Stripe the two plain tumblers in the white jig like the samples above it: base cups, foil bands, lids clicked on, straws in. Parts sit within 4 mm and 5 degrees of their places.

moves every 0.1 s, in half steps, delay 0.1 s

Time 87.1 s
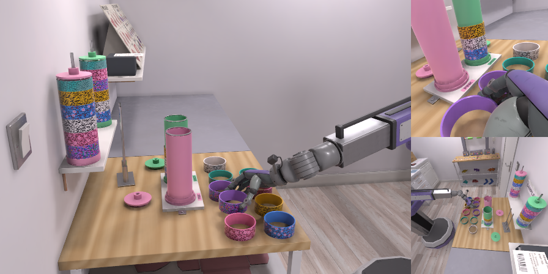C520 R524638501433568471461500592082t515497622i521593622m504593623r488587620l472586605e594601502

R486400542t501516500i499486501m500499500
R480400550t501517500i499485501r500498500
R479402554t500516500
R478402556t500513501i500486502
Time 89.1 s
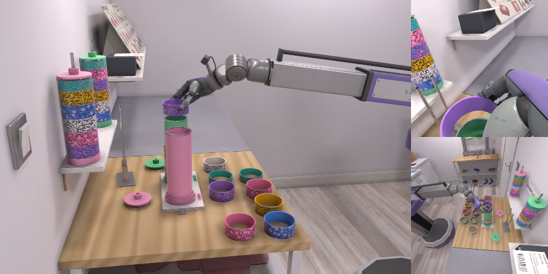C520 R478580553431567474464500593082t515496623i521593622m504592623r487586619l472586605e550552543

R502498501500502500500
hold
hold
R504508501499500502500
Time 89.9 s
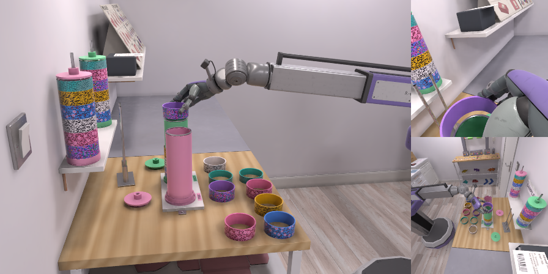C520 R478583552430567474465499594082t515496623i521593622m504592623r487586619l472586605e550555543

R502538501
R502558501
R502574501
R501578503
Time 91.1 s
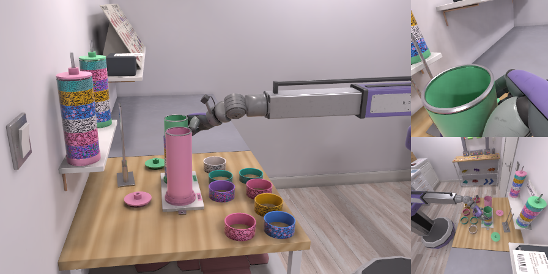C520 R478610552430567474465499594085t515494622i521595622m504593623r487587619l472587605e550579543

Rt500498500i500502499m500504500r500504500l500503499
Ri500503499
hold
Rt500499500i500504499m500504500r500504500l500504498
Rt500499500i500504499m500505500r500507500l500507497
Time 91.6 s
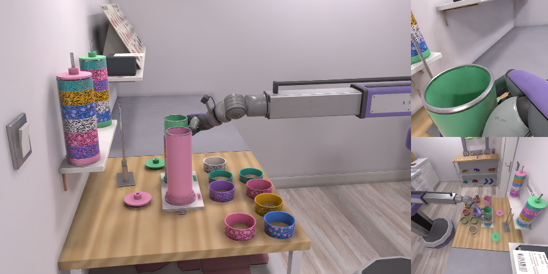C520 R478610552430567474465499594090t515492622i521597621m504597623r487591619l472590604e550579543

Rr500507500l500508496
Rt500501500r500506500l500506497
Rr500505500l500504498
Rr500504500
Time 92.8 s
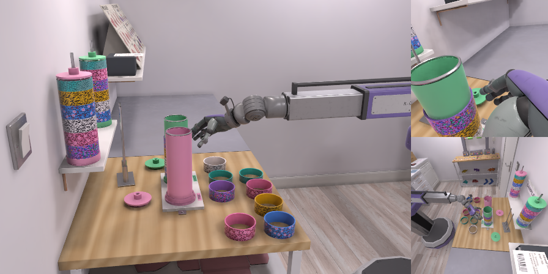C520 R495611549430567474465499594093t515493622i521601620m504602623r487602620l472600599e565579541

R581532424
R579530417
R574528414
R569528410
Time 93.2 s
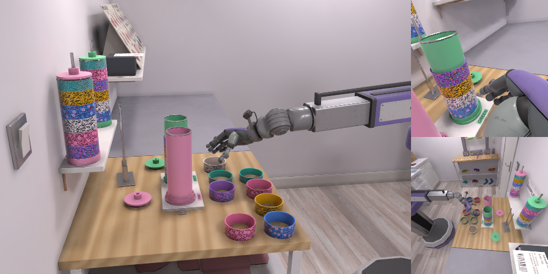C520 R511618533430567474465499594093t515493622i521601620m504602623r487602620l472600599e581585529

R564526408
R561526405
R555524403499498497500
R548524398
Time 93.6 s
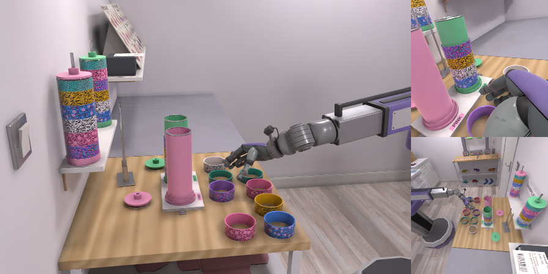C520 R524624513430567474465499594093t515493622i521601620m504602623r487602620l472600599e593590513

R542524396
R540522395
R538520397
R531516409
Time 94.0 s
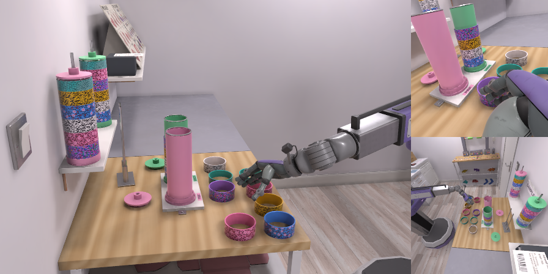C520 R533629492431567474465500594093t515493622i521601620m504602623r487602620l472600599e601594495

R522512431501500498500
R515508457
hold
hold
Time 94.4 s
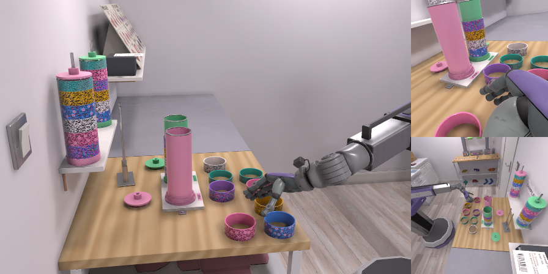C520 R537632479431568475465499594093t515493622i521601620m504602623r487602620l472600599e604596481

hold
hold
R487500495498500499500
R474506491
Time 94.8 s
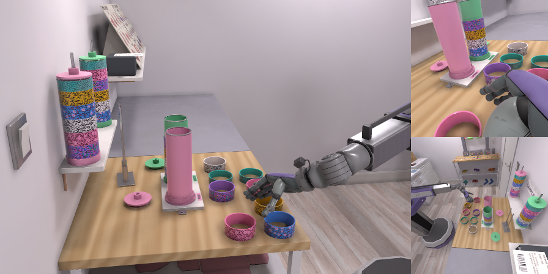C520 R537632479431568474465500593093t515493622i521601620m504602623r487602620l472600599e604596481

R460516486
R458526486
R468538489
R484548497
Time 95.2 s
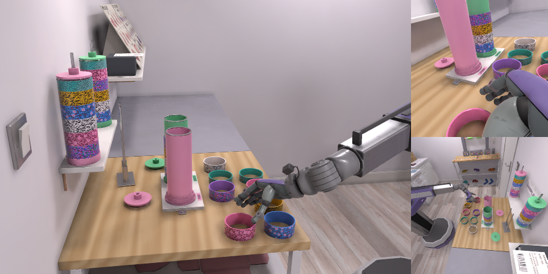C520 R530635476431568474465500594093t515493622i521601620m504602623r487602620l472600599e597599478

R496546501
R499534502
R501518503
hold
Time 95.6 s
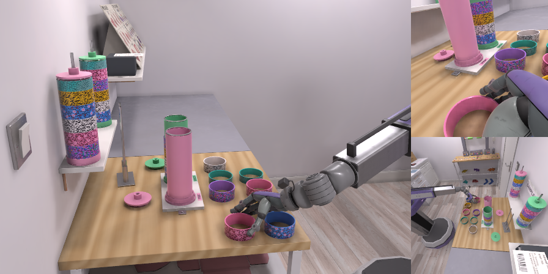C520 R528645475431568474465500593093t515493622i521601620m504602623r487602620l472600599e595607477

R501498503
Ri500498501m500499500r500499500l500499501
Rt500504500i500496502m500496500r500495500l500497502
hold
Ri500495501m500496499r500496500l500496502
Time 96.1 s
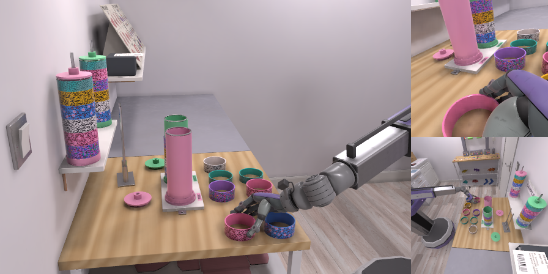C520 R528645475431568474465500594092t515493622i521599620m504601623r487601620l472599600e595608477

Rt500503500i500496501m500496500r500496500l500497502
Rt500499500i500501500m500501500l500497501
Rt500506501i500499501m500500501r500496500l500497501
Rt500513501i500495501m500499500
Rt500516501i500492502m500496500
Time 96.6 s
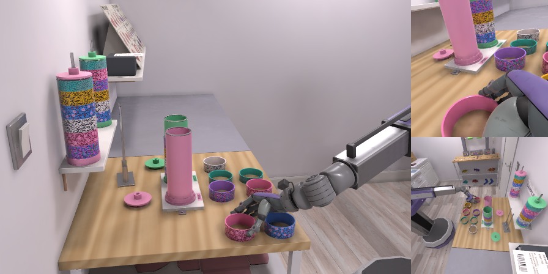C520 R528645475431568474465500594087t515496622i521597621m504597623r487594620l472593602e595608477

Ri500491502
Ri500489502m500496500r500499500
Rt501514500l500499501
Rr500499500
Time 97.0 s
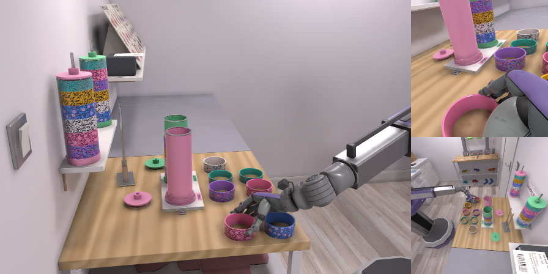C520 R528645475431568474465500594082t515499623i521597621m504595623r487592620l472592603e595608477

Ri499490502
R501486503
R501464503
R501438504
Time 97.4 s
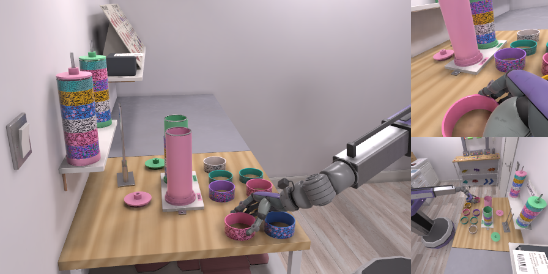C520 R528644475431568474465500594082t515499622i521596621m504595623r487592620l472591603e595607477

R497414509
R490400522
R482394538
R477394549
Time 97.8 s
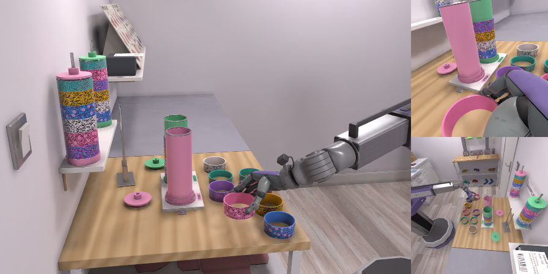C520 R526626478432568474465500594082t515498622i521596621m504594623r487592620l472591603e594594479

R475394555
R472396556
R469396559
R466400562
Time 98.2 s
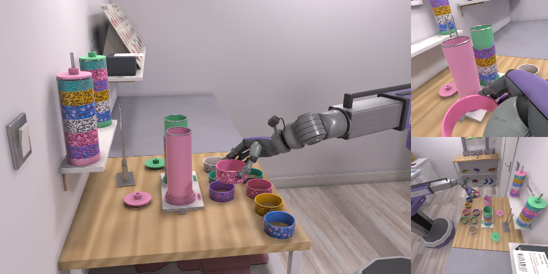C520 R521605489432568474464500593082t515498622i521596621m504594623r487592620l472591603e590576488

R464406568
R459412575
R454422579
R450434584
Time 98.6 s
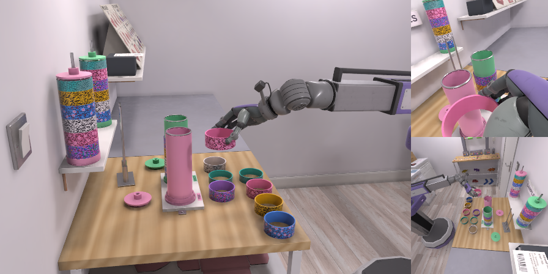C520 R514589501432568474464500593082t515498622i521596621m504594623r487592620l472591603e583560499

R443444590499500502500
R439454595
R436468599
R436482599
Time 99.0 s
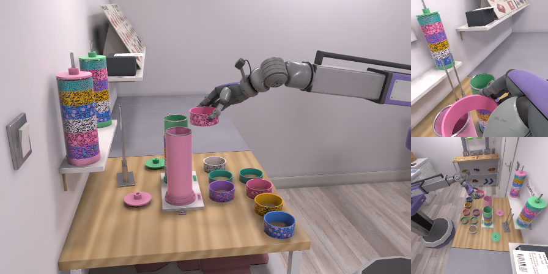C520 R500577521432568473464501593082t515498622i521596621m504594623r487592620l472591603e572550514

R434494598
R432504597
R436514594499502502500
R444516582
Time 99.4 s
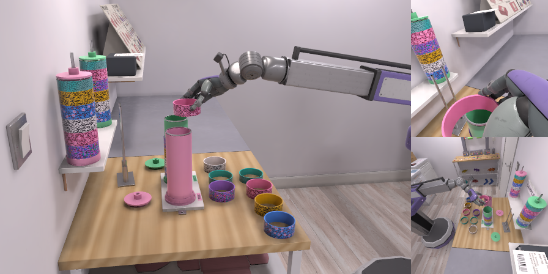C520 R486577540432568473464501593082t515498622i521596621m504594623r487592620l472591603e559549531

R457516563
R474510538
R490504518
hold
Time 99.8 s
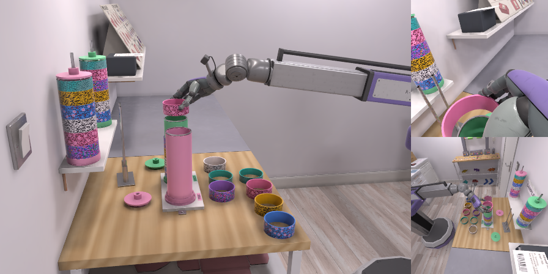C520 R478580551431567473465501593082t515498622i521596621m504594623r487592620l472591603e550552542

R504498501
hold
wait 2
R502508501499500502500
R502520501499500504500
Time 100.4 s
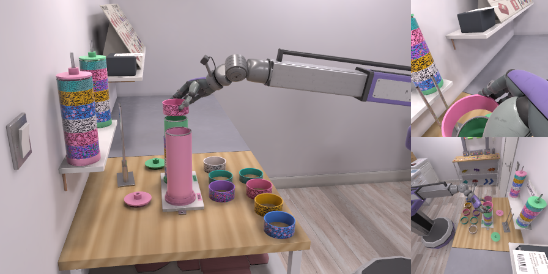C520 R478580552431567474465501594082t515498622i521596621m504594623r487592620l472591603e550552542

R502526501t502516501i500492502m500498500
R501528503
R501532503
R501540503
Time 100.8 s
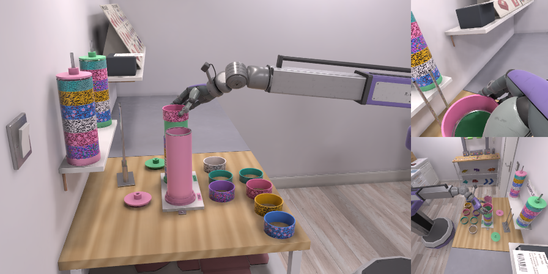C520 R478586552430566473465501594082t515498622i521596621m504594623r487592620l472591603e550557542

R502552501
R502560501
R502552501
R502538501t501512501i499494501
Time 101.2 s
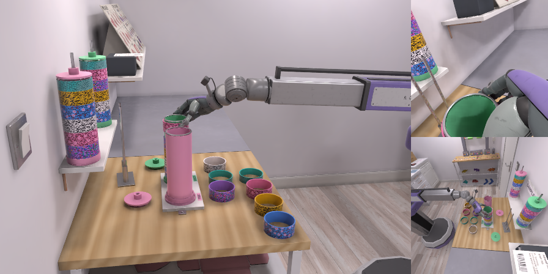C520 R478597552430566473465501594082t515498622i521596621m504594623r487592620l472591603e550566542

R504518501t500504500i500498500m500499500
R502506501t500499500i500501500m500501500
Rr500501500l500501500
Rt500499500m500501500r500502500
Rt500499500i500501500m500502500l500502499
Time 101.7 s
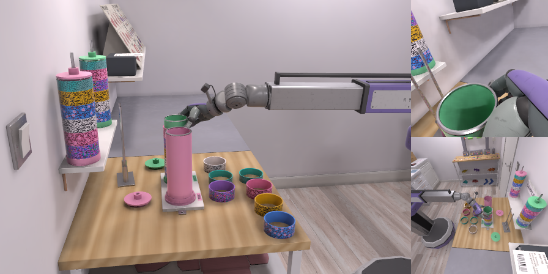C520 R478601552430566473465501594085t515497622i521597621m504595623r487592620l472591603e550571542

Rt500497500i500503499m500504500r500504500l500503499
Rt500496500i500504499m500504500r500504500l500503499
Rt500498500m500503500l500503499
Rm500503500r500506500l500504498
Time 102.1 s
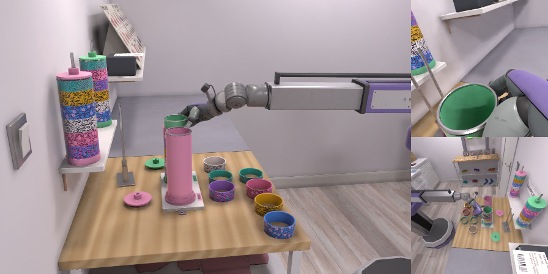C520 R478601551430566473465501594091t515494622i521600620m504599623r487596620l472594602e550571542

Rl500505497
Rr500505500
hold
hold
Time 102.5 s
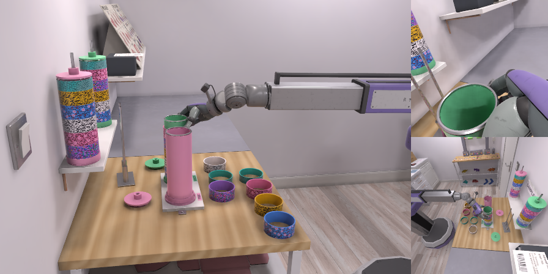C520 R478601551430566473465501594093t515493622i521601620m504601623r487602620l472599600e550571542

R522494510
R545496516
R572510519503502497500
R586532515505506491500
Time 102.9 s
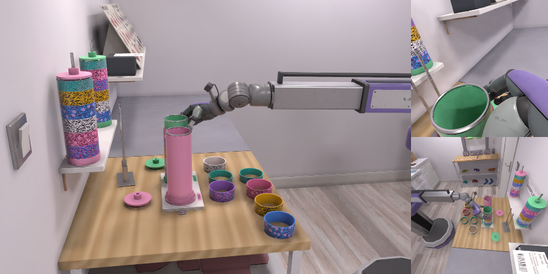C520 R482601553430566473465501594093t515493622i521601620m504601623r487603620l472600599e554571544

R590552508505510485500m500501500
R589566501507512481500
R588574497508512482500
R588576497508512482500
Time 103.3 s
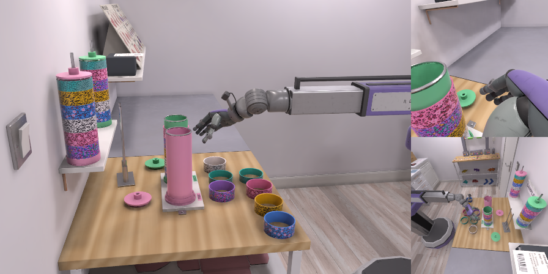C520 R499610555434573480470500595093t515493622i521601620m504602623r487603620l472600599e568576542

R585574498507512481500
R581570498507512481500
R566558498506510483500
R549540498504508489500
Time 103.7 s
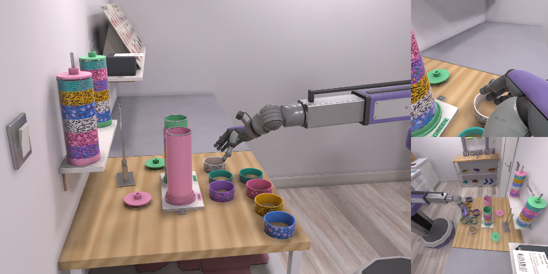C520 R515624555441580488477498597093t515493622i521601620m504602623r487603620l472600599e580586538

R527522501503504492500
hold
hold
hold
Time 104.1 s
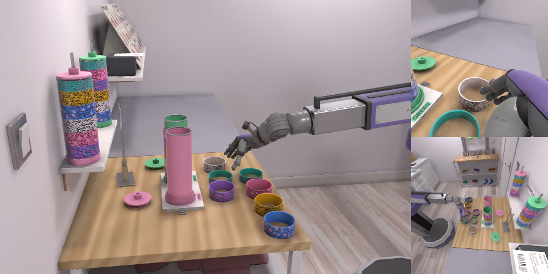C520 R524632555447584493481497598093t515493622i521601620m504602623r487603620l472600599e583590536

hold
hold
R482506496
R464518494
R462542493
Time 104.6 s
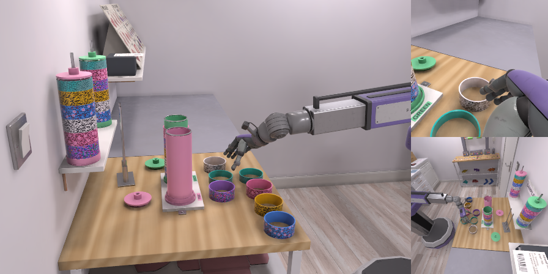C520 R522632554447585493481497598093t515493622i521601620m504602623r487603620l472600599e582590536

R476560496
R490560499
R496548499
R500526500
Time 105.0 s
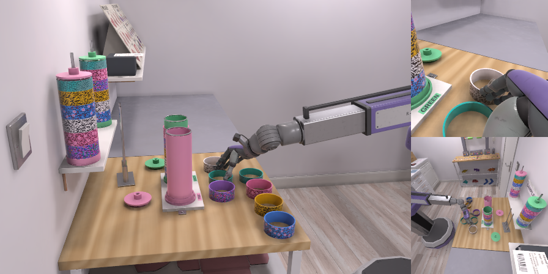C520 R516643553447585493481496598093t515493622i521601620m504602623r487603620l472600599e576599534

R502510501
hold
Rt500501500i500498501m500499500r500499500l500499501
Rt500504500i500496502m500496500r500496500l500497502
hold
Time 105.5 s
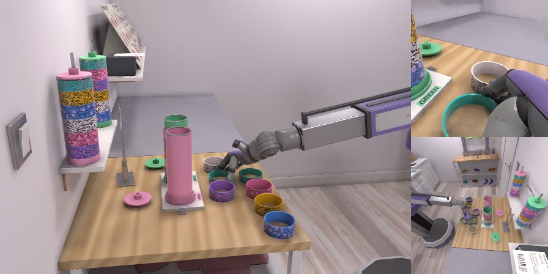C520 R516647553447585493481497598093t515493622i521601620m504602623r487603620l472600599e575602534

Rt500504500i500495501m500496500r500496500l500496502
Rt500504500i500495501m500496500r500496500l500496502
Rt500499500i500501500m500496500r500496500
Rt500502500i500503499m500501500r500497500
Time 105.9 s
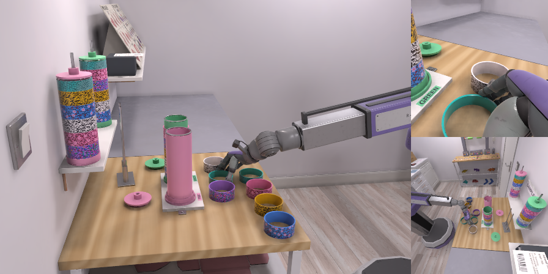C520 R516647553447585493481497598085t515497622i521596621m504597623r487598620l472595602e575602534

Rt500508501i500499500m501500500
Rt500515501i500494501m500498500
Rt500516501i500492502m500496500r500499500
hold
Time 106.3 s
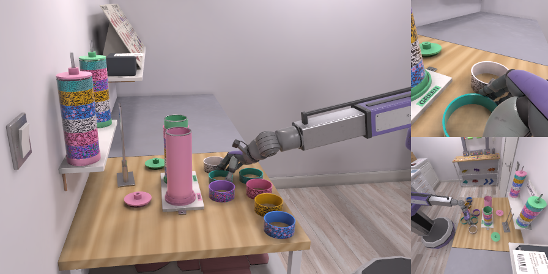C520 R516647553447585493481497598082t515500623i521598621m504597623r487595620l472593603e575602534

Rm500495500
R501498503i499491502m500494500r500498500l500499500
Rt501514500
hold
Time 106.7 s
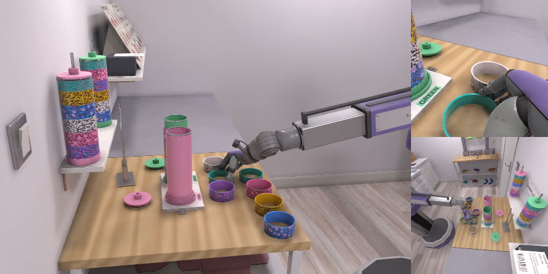C520 R516647553447585493481497598081t515501623i522598621m504596623r487594620l472593603e575602534

hold
R502476501
R502450501
R499422502
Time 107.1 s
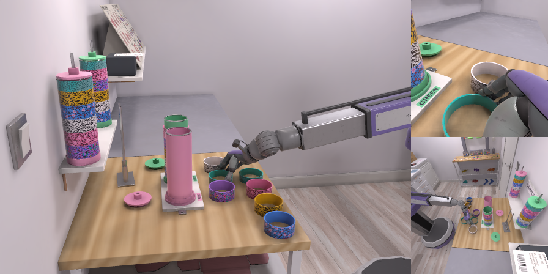C520 R516647553447585493481497598081t515501623i521597621m503596623r487592620l472592603e576601534

R497406501
R493392502500498500500
R489384501500494500500
R485382501500494500500
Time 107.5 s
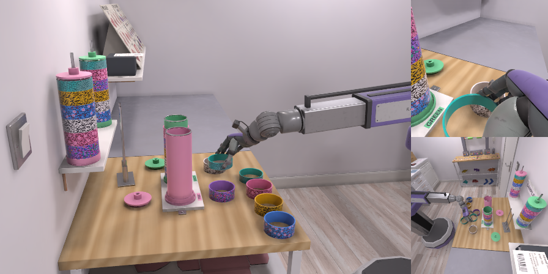C520 R515628553447585493481497598081t515501623i521597621m503596623r487592620l472592603e575586535

R483378500499494502500
R482380502499494502500
R480380502499494502500
R470386502500490500500
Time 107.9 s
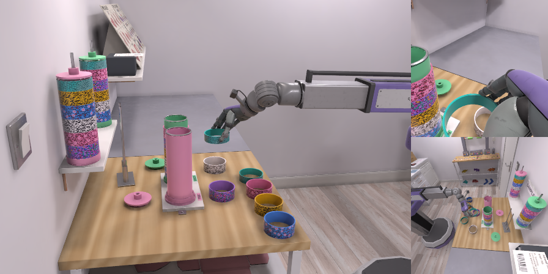C520 R512603553448585490476497597081t515501623i521597621m503596623r487592620l472592603e573565536

R453392501500486500500
R430414499501482503500
R408438498501478503500
R395472497499474502500
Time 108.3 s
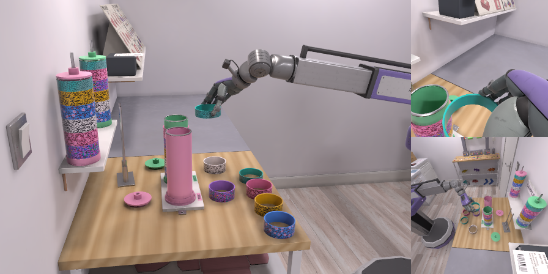C520 R502582552449585486468497595081t515501623i521597621m503596623r487592620l472592603e565547538

R394498499499474502500
R411514499499478504500
R437518499499484504500
R470512500
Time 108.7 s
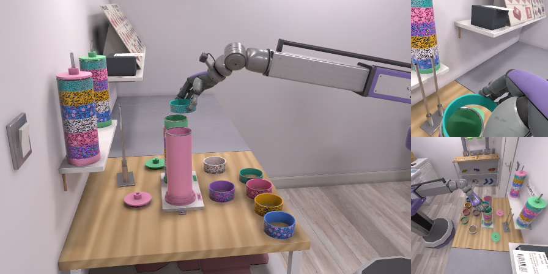C520 R482580551452585477452496588081t515501623i521597621m503596623r487592620l472592603e547545542

R491504501
hold
hold
hold
R504510501t500514500i499493502m501495501
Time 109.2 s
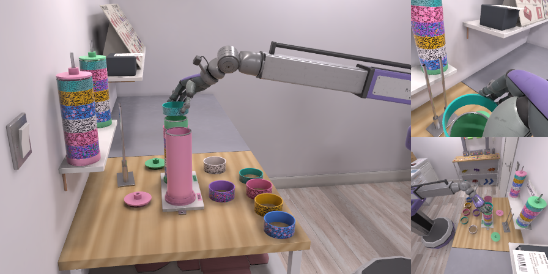C520 R478582551452584475449496586081t515501623i521597621m503596623r487592620l472592603e544546544

R503520503497498501500
R503526503
R501526503
R502526501
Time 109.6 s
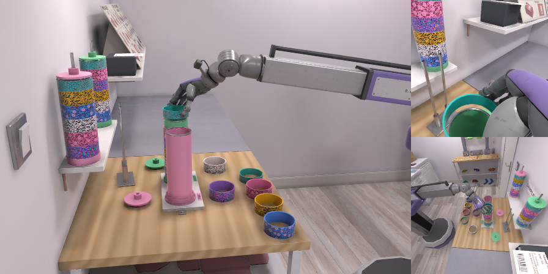C520 R478585551451583474449497586081t515501623i521597621m504596624r487592620l472592603e544550544

R502528501
R502528501
R502526501t500511500i500495501m501497500l501499501
R502516501t500504500i500498500m500499500l500500501
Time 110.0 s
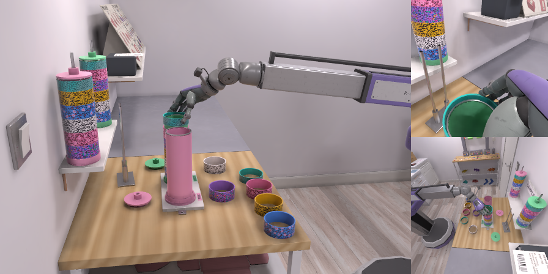C520 R478591551451583474449497586081t515500623i521597621m504596624r487592620l472592603e544555544

Rt500499500i500501500m500501500
Rr500501500l499502499
Rt500499500m500501500r500502500l499503498
Ri500501500m500501500
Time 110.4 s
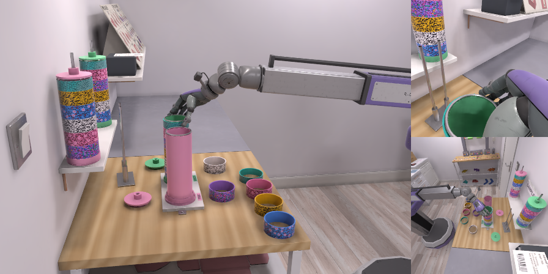C520 R478594551451583474449497586084t515499622i521598621m504597624r487592620l472592603e544557544

Rt500497500i500503499m500503500r500504500l500503498
Rm500503500
Rt500497500r500504500
Rt500498500m500502500r500505500l501502499
